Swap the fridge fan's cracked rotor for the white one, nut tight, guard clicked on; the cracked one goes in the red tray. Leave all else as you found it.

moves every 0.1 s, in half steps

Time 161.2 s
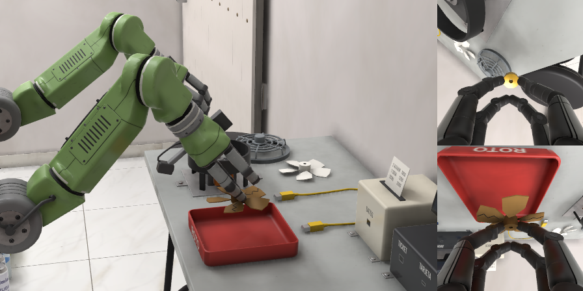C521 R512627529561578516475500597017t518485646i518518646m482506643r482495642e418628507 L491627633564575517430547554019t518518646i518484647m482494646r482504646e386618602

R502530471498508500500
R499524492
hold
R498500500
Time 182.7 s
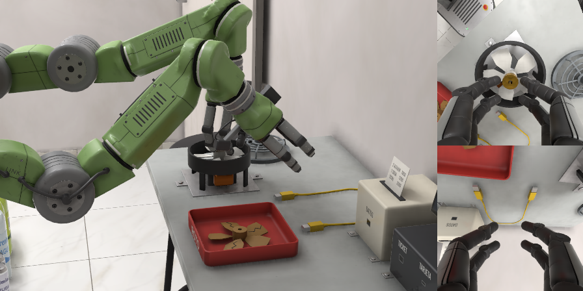C521 R535621554564573524465500594037t518473647i518527647m482527647r482474646e436620517 L505629590500600500534500594031t519524646i518477646m482476647r482523647e431588593

L500500518500384500500e505500509
L496498519500382500500e499500508
L492498517500382500500e497500508
L490498515500384500500e495502507
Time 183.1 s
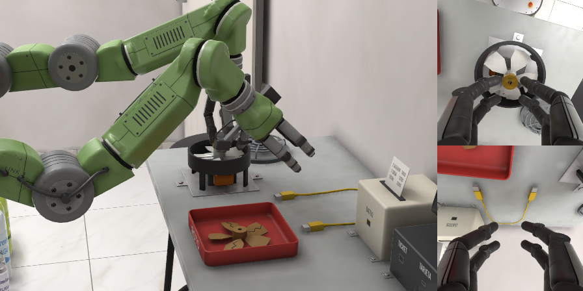C521 R535621554564573524465500594037t518473647i518527647m482527647r482474646e436620517 L505629593499600500458500591031t519524646i518477646m482476647r482523647e431588595

L486498514500384500500e493502507
Re506506501 L483500512500382500500e488502504
L481500509500382500500e486500504
L480498505500384500500e488502502
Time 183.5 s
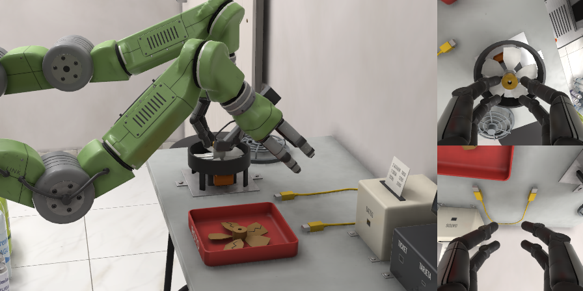C521 R535621554564573524465500594037t518473647i518527647m482527647r482474646e436620517 L502630596500600499401500515031t519524646i518477646m482476647r482523647e428589596

Re504500501 L482496500500388500500e488498500
L483500496500410500500
L487500496500436500500
L494498499500466500500
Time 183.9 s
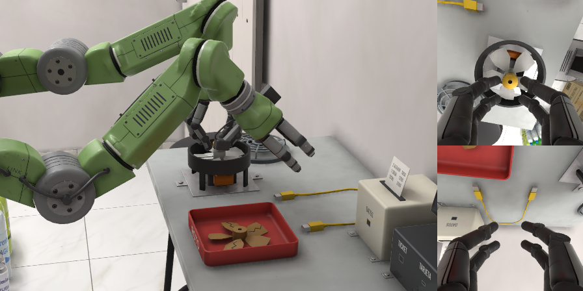C521 R535621554564573524465500594037t518473647i518527647m482527647r482474646e436620517 L499629595501600500410500456031t519524646i518477646m482476647r482523647e425591595

hold
L496498501500498500500
hold
Lt500498500i500502500m500503500r500497500
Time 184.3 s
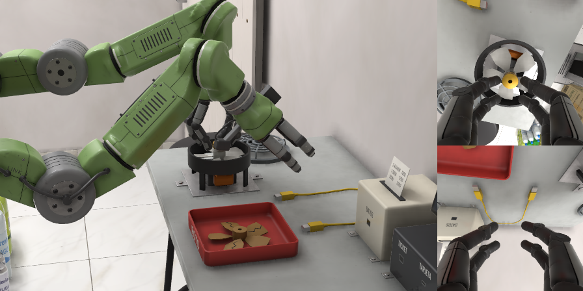C521 R535621554564573524465500594037t518473647i518527647m482527647r482474646e436620517 L499629595500600500411500454031t519524646i518477646m482476647r482523647e425591595

Lt500492500i500508500m500509500r500491500
Lt500493500i500506500m500506500r500494500
Lt500495499i500507498m500507498r500492498
Lt500491496i500515494m500513494r500486494
